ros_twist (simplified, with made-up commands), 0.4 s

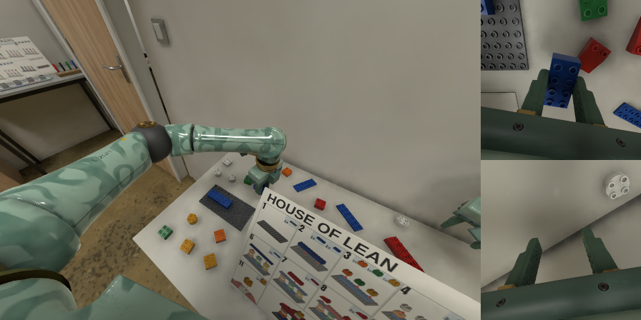R 521 -490 851, 18 -17 -97, 66 75 0, 52. L 509 59 828, 0 1 -100, 87 -50 0, 31. Base. Camera 173 27 1302, 66 23 -71, 32 -95 0

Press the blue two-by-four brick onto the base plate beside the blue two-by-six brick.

right_twist: {linear: {x: 0.000, y: 0.000, z: 0.000}, angular: {x: 0.00, y: 0.00, z: 0.00}}
right_gripper: {position: 0.052}
left_twist: {linear: {x: 0.000, y: -0.001, z: -0.001}, angular: {x: 0.00, y: 0.00, z: 0.00}}
left_gripper: {position: 0.000}
cmd_vel: {linear: {x: -0.126, y: -0.108}, angular: {z: 0.463}}
